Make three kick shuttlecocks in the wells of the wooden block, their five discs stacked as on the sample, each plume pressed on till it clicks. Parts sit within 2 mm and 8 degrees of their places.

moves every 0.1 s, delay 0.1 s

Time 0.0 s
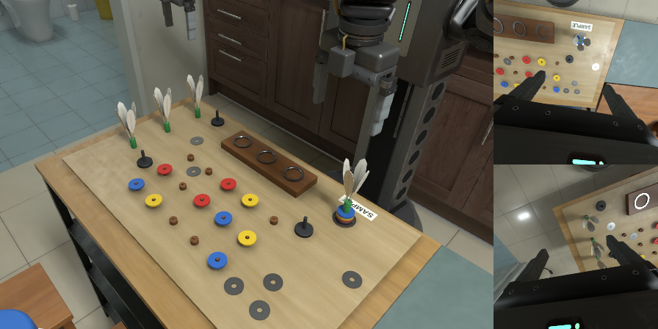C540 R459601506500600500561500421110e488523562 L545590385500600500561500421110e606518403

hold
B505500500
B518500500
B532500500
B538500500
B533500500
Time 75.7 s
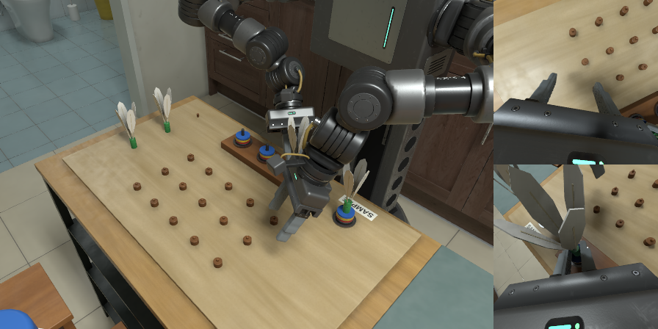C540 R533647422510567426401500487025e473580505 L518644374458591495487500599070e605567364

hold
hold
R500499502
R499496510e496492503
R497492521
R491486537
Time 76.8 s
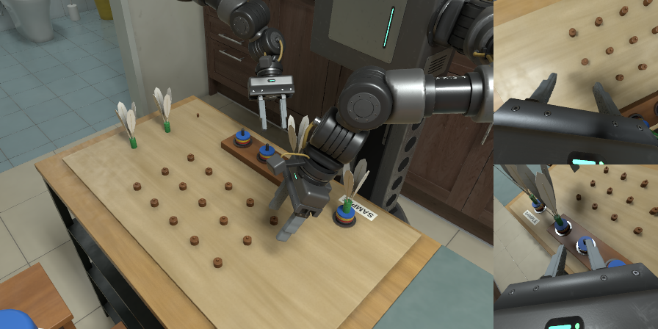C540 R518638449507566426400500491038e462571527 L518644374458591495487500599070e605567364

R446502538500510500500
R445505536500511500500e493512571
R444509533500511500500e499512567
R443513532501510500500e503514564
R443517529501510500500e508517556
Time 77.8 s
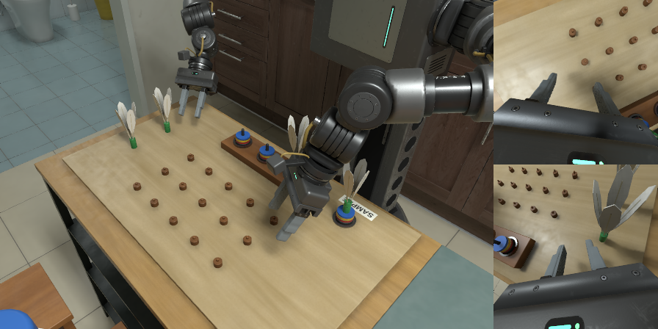C540 R458653481478567429404500530038e461585589 L518644374458591495487500599070e605567364

R470515509500508500500
R481510506500506500500
R491505503
hold
hold
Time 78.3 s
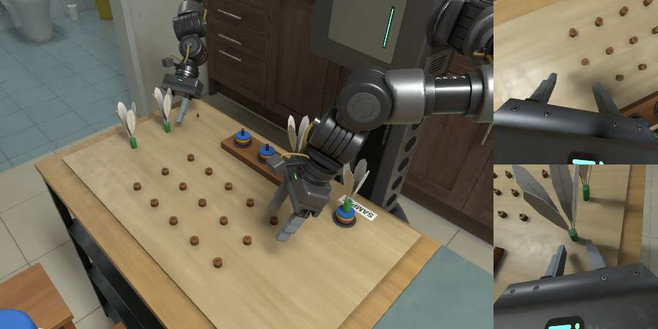C540 R449658484472567431407500538038e462587591 L518644374458591495487500599070e605567364

hold
hold
R497502490
R493504481
R493505481
R495503488
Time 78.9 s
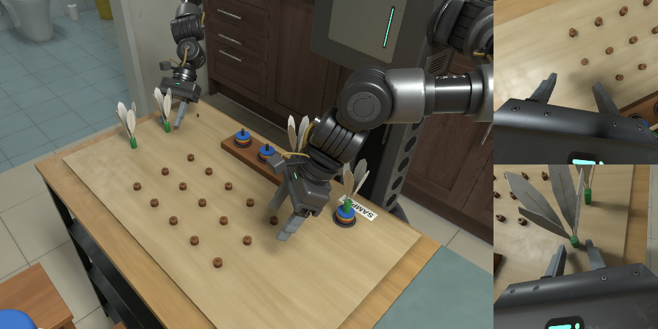C540 R447659479472567431407500538038e461587587 L518644374458591495487500599070e605567364

R497501494
R499500496500500501462
hold
hold
hold
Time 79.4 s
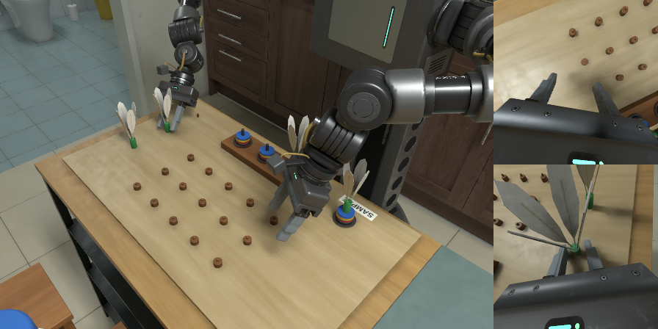C540 R446659476472567431407500538025e460588583 L518644374458591495487500599070e605567364

hold
hold
R500498500
R502490499
R507481496
R525479486500497500500
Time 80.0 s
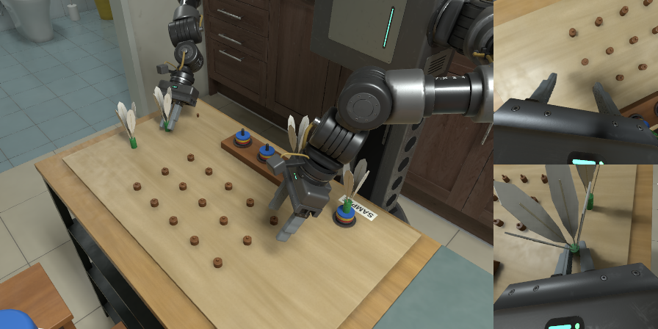C540 R446658476471567431408500538015e460587583 L518644374458591495487500599070e605567364

R544482476500492500500e493490479
R555486470500487500500e493490470
R557488468500484499500
R558489468500482499500
R558488468500482500500
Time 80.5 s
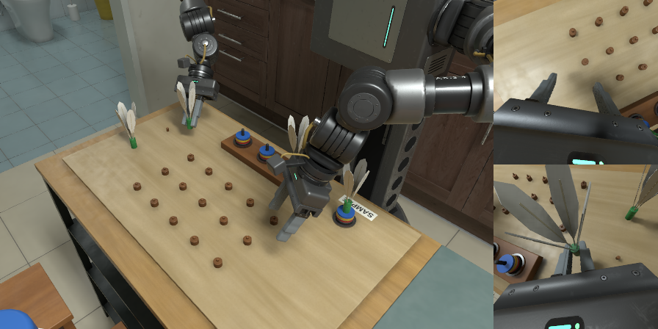C540 R468649464483567427403500523015e457583572 L518644374458591495487500599070e605566364

R558488468500482500500e497494457
R557489468500482500500e500492454
R558489469500481500500e502490452
R556489470500482500500
R551490472500482499500
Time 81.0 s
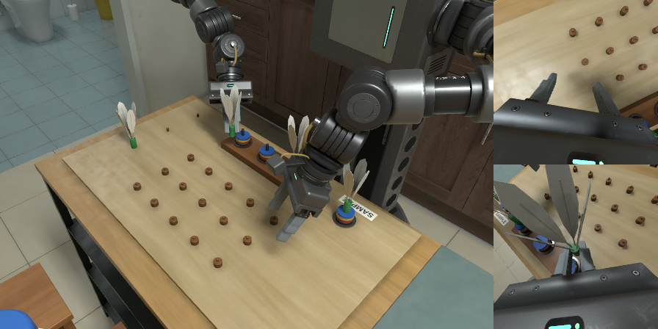C540 R501643446509567426401499487015e457578544 L518644374458591495487500599070e605567364

R543493477500482499500
R530498484499485500500
R517502491499490500500
R507502496500495499500
R503501499500498499500
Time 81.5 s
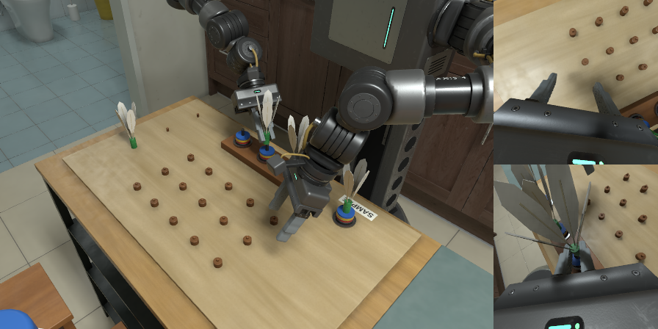C540 R518641437528567431407500463015e460579532 L518644374458591495487500599070e605567364

hold
hold
hold
R499500502
R499500504
R500501505
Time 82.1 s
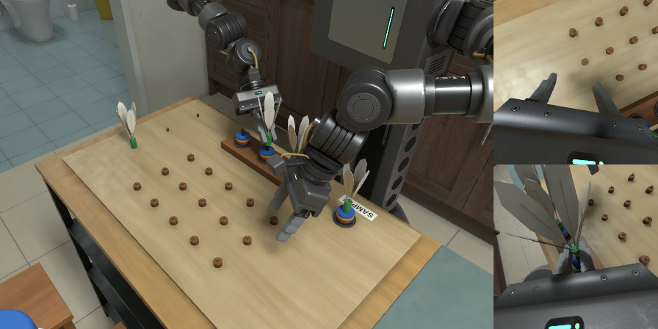C540 R518641437529566431408500462015e459580533 L518644374458591495487500599070e605567364

R500501505
R500502503
R500502501
R500504500
R500505500
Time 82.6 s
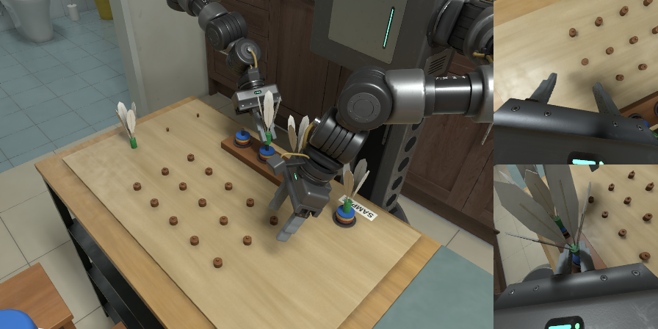C540 R518642439529566431408500462015e459580534 L518644374458591495487500599070e605567364

R500505501
R500505501
R500505500
R500505500e500500499
R500505500
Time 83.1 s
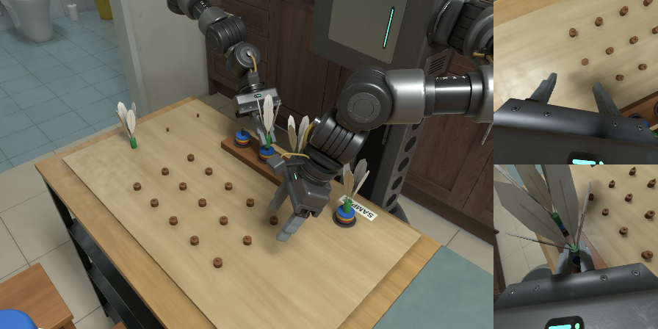C540 R518645439529566431408500462015e459583534 L518644374458591495487500599070e605567364

R500505500
R501505500
R500505500
R500505500
R500507501
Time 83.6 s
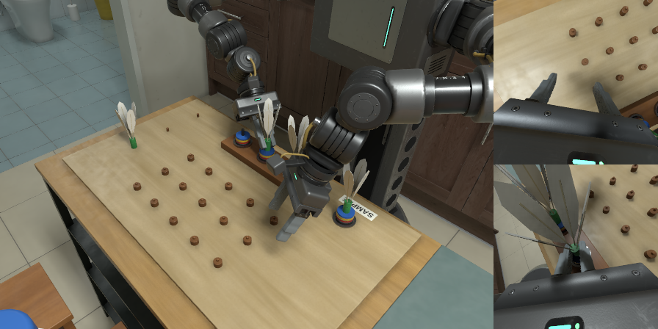C540 R518647439529566431408500462015e459584534 L518644374458591495487500599070e605567364

R500509500
R500511500
R500513501
R500514501
R500514500
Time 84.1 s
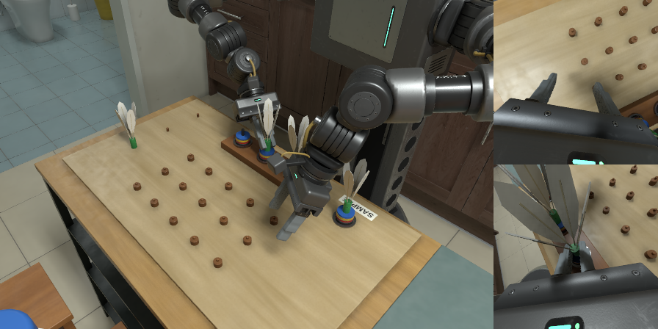C540 R518647439529565429407500462015e459585535 L519643375458591495487500599070e605567364

hold
hold
R500510500
R500505501
R500503501
R500501500502500501523
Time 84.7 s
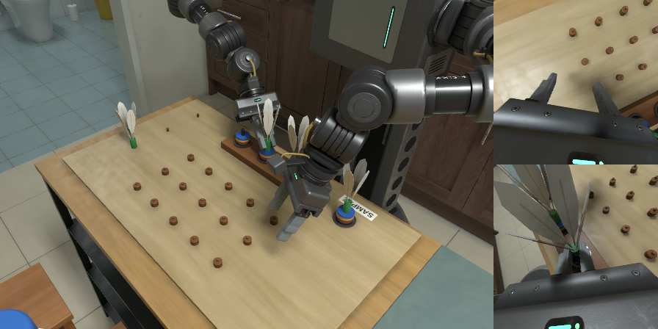C540 R518647439529565430407500462015e459585535 L519644374458591495487500599070e605567364

R500500500
hold
hold
R500499502
R497496509
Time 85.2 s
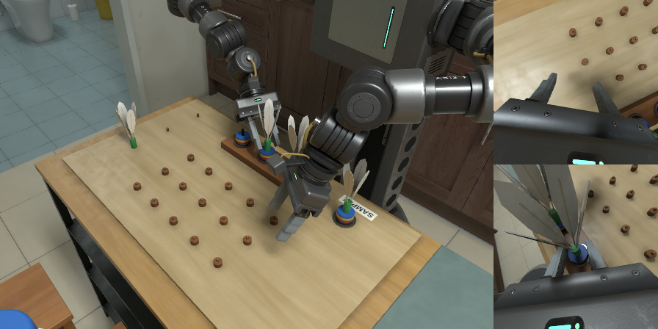C540 R518647439528567431407500462038e459584534 L518644374458591495487500599070e605567364

R492492519
R482488533
R472487542e491488555
R459494540e494492560
R450503532e498498556
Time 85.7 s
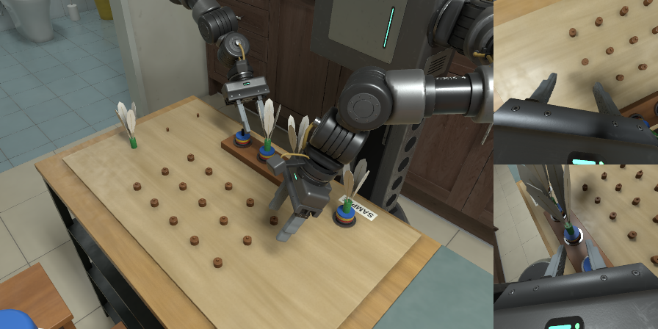C540 R509643453528567431407499462038e456580549 L518644374458591495487500599070e605567364

R443509525e501503546
R440511521e502503537
R439512518e503502527
R438511516
R439511513500500500500
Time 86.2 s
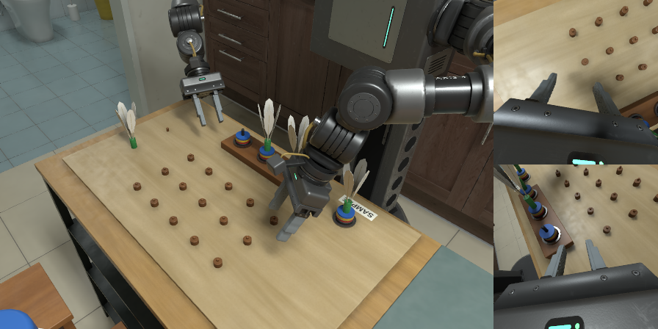C540 R478647465528567431408500462038e457580572 L518643374458591495487500599070e605566364

R438511511
R437511508
R437511506
R437512504
R439511500
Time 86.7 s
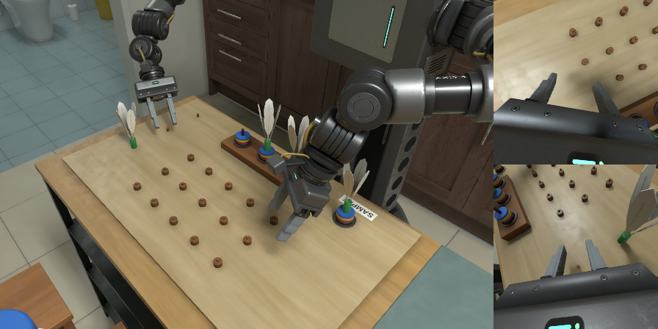C540 R445653470529566431408500462038e457582572 L518644374458591495487500599070e605566364

R447510496
R458508491
R477507488
R493504486
R500502490
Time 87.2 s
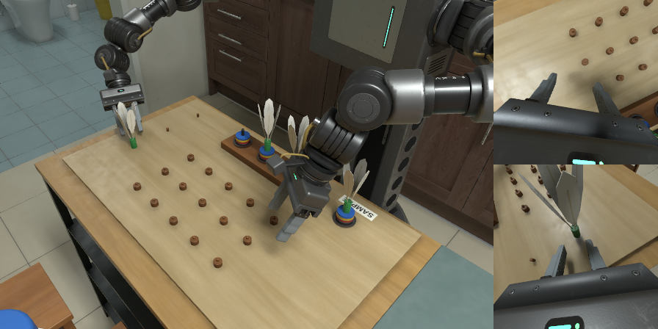C540 R425657467529566431408500461038e456586554 L518644374458591495487500599070e605566364

hold
hold
hold
R505502490
R508504481
R508504481
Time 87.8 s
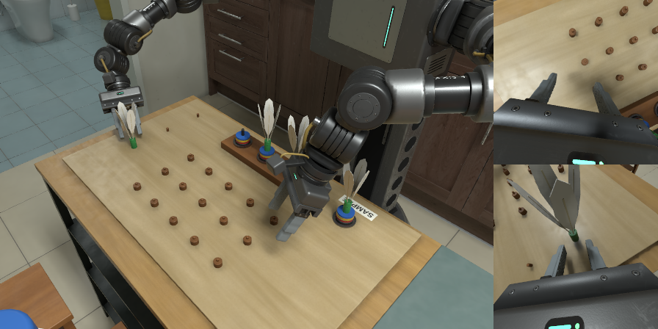C540 R425658464528567431407500462038e457587551 L518644375458591495487500599070e605566364

R505503488
R503502493
R502501496500500500462
hold
hold
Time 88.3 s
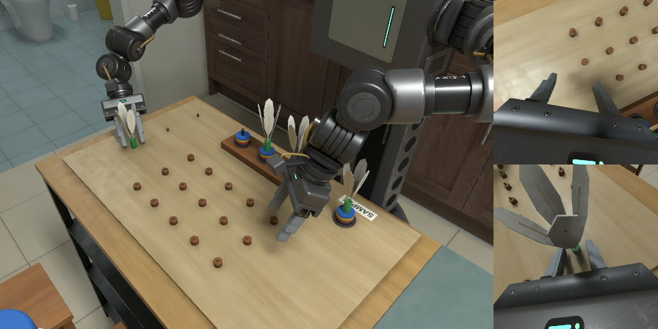C540 R428660457528567431408500462038e457588546 L518644375458591495487500599070e605566364

hold
hold
hold
R500498500
R501490500
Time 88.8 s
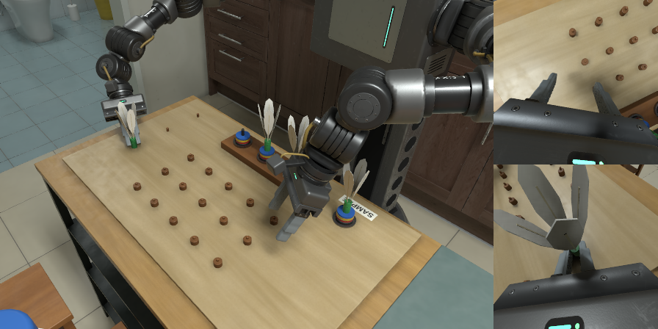C540 R428659457528567431408500462015e457588546 L518644374458591495487500599070e605566364

R506482499
R525480499
R544482498
R556484497
R560486497e499492525
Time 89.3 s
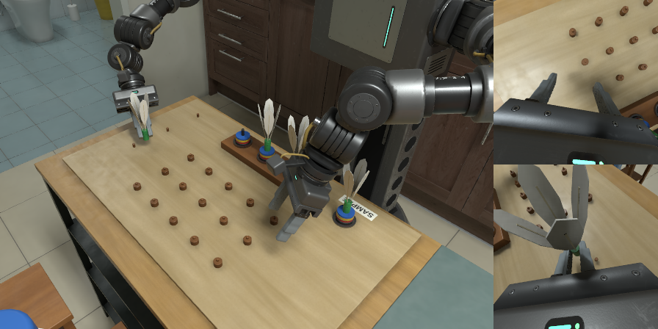C540 R440651456528567431407500462015e456583554 L518644374458591495487500599070e605566364

R562488497e500493519
R562488497e499496513
R563488497e501497508
R562488497e500496501 Le501499500
R561488496
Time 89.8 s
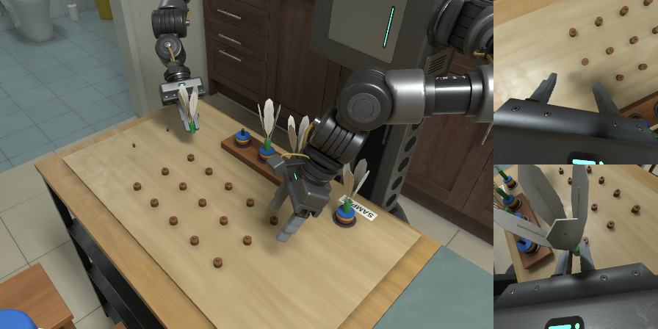C540 R472645455528567431407500462015e456580563 L518644374458591495487500599070e605566364

R559489496
R552491497
R544494498
R530499499
R518503500
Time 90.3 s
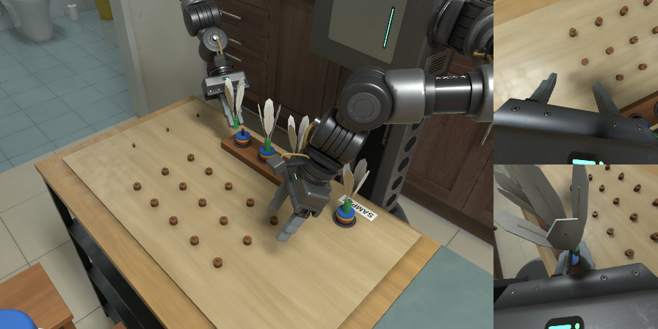C540 R499640453528567431408500462015e456579558 L518644374458591495487500599070e605566364

R508503500
hold
R500500500
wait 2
R500500501
R500500504
R500501506
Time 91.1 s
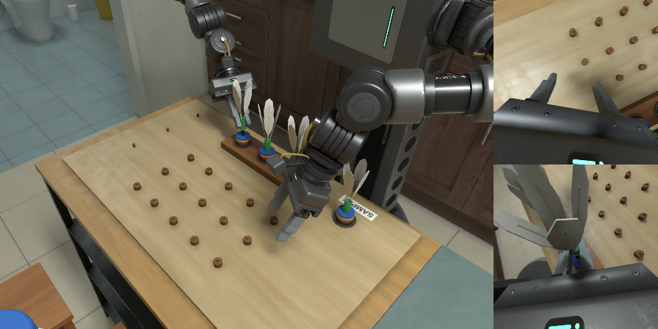C540 R502641454528567431408500462015e456580556 L518644374458591495487500599070e605566364

R500501505
R500502502
R500503501
R500504500
R500505500
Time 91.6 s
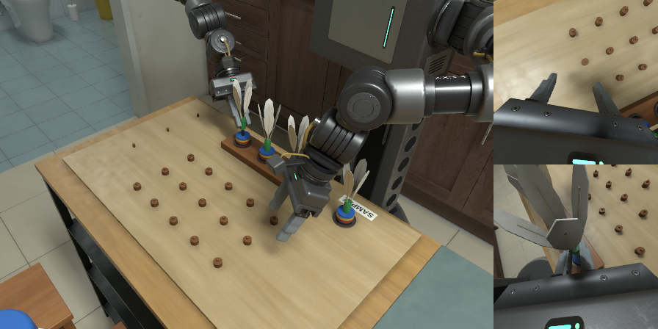C540 R502643455528567431408500462015e456581558 L518644374458591495487500599070e605566365

R500505500
R500505500
R500505500
R500505500e500501499
R500505501
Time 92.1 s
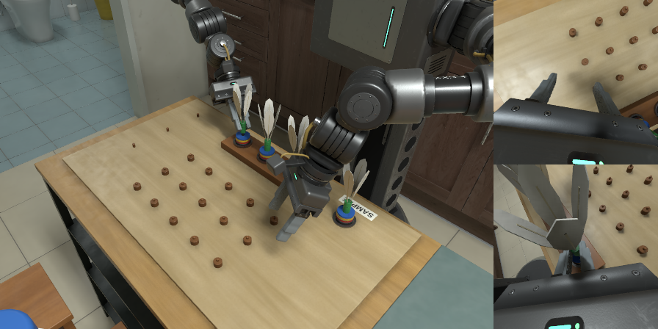C540 R502645455528567431408500462015e456583558 L518644374458591495487500599070e605566365

R500505500
R500505500
R500505500
R500505501
R500507501
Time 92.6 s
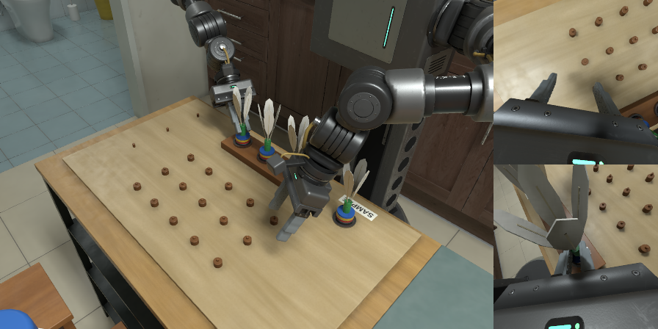C540 R502647455528566431408500462015e456584558 L518644374458591495487500599070e605566364

R500510501
R500512501
R500514501
R500515501
hold
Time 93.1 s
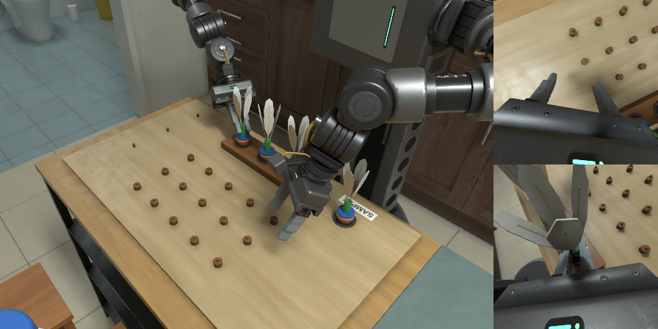C540 R502647455528565429408499462015e456585559 L519643375458591495487500599070e605566364

hold
hold
R500510501
R500505501
R500503501
R500501500502500500523
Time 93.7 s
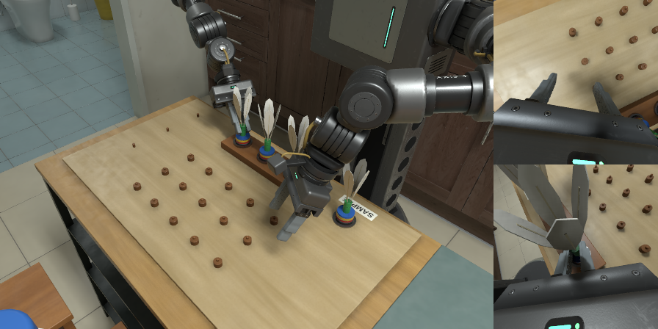C540 R502647455528566430408499462015e456585558 L519644375458591495487500599070e605566365

R500500500
hold
hold
hold
hold
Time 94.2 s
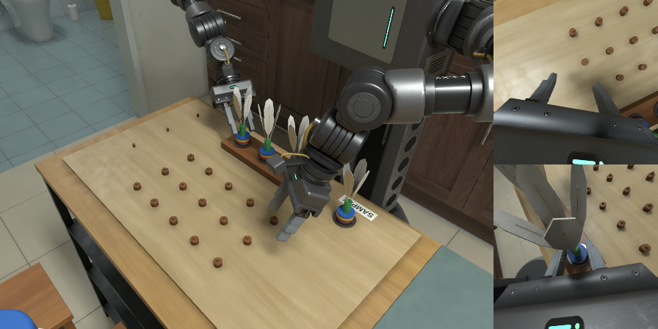C540 R502647455528567431408500462038e456584558 L518644374458591495487500599070e605566365

R500500501
R498499506
R495498512
R490496521
R485494529500500500532e502491535
R479494534503503501500
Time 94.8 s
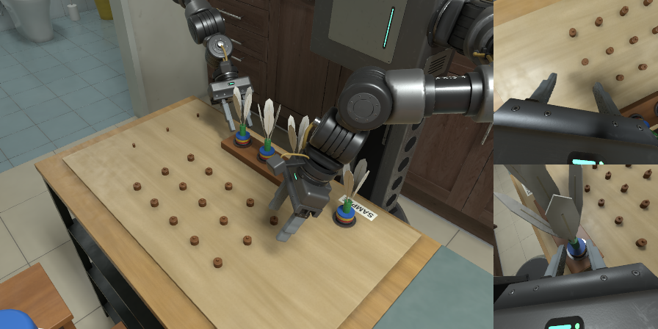C540 R500647460528567431407500462038e456584563 L518644374458591495487500599070e605566365

R474494535507507503500
R473495533512512504500
R474496528516515504500
R478497523519516504500
R481499518519516503500
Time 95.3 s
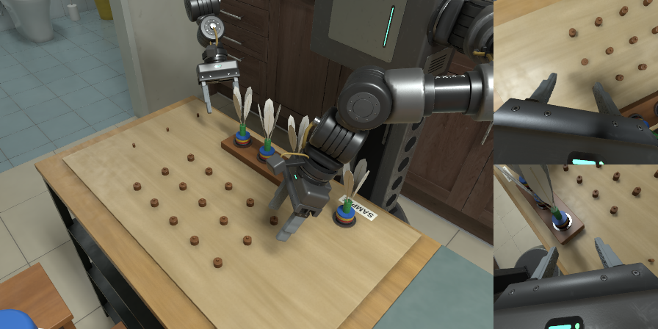C540 R487644477515578439403500476070e458574577 L518644375458591495487500599070e605566364

R486500512515514502500e500473476
R491501508512511502500
R495500504
hold
hold
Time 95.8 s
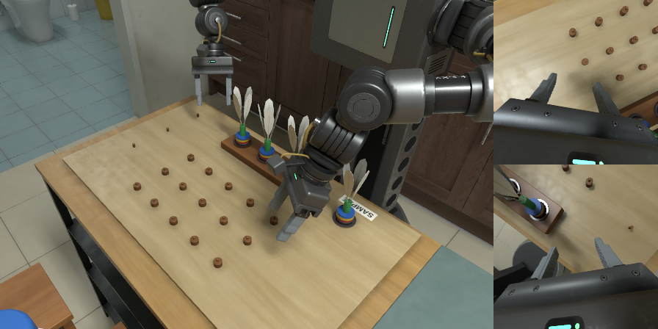C540 R481644483501590457400500497070e458563567 L518644374458591495487500599070e605566364

hold
hold
hold
hold
hold
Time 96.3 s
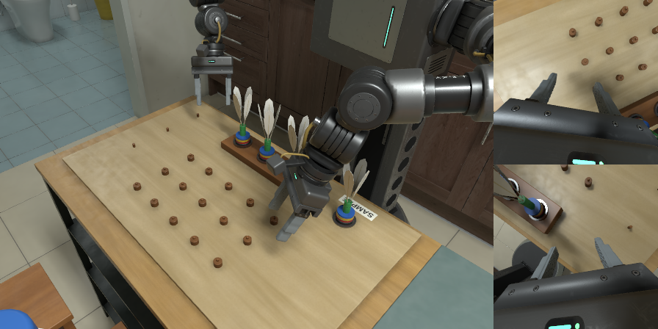C540 R481644483501590457400500497070e458563567 L518644374458591495487500599070e605566364

hold
hold
hold
hold
hold
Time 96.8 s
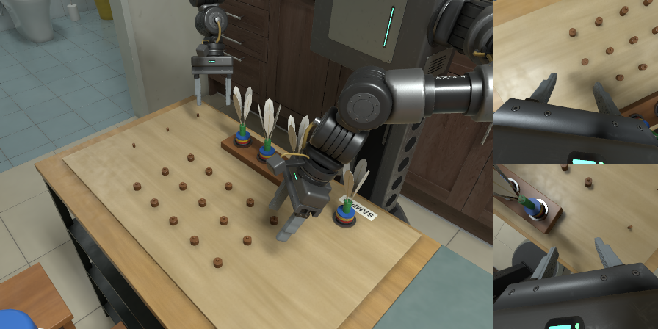C540 R481644483501590457400500497070e458563567 L518644374458591495487500599070e605566364

hold
hold
hold
hold
hold
